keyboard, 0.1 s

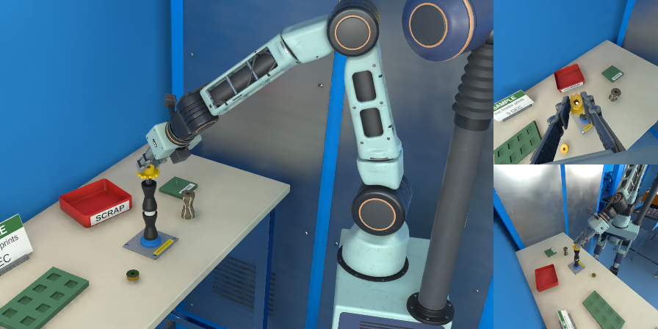R -195 781 1383, -43 73 54, 79 1 62, 27. Base. Camera 1865, 2 49 87, 100 -4 0

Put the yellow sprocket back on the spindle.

> f2 x6
